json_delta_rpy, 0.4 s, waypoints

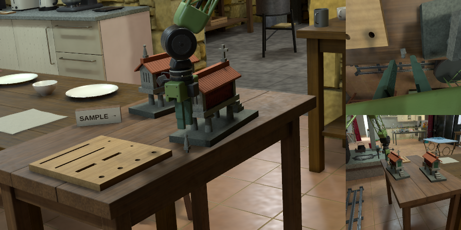R 854 260 59, 0 0 -100, -38 -93 0, 31. Base. Camera 641 1798 548, 15 -95 -28, -99 -13 -8

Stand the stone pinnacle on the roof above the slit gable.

{"arm": {"position": {"x": 0.6, "y": 0.6, "z": -67.4}, "rotation": {"roll": 0.0, "pitch": 0.0, "yaw": -1.3}}, "base": {"forward": 0.1, "left": 0.2, "turn_left": 0.0}}
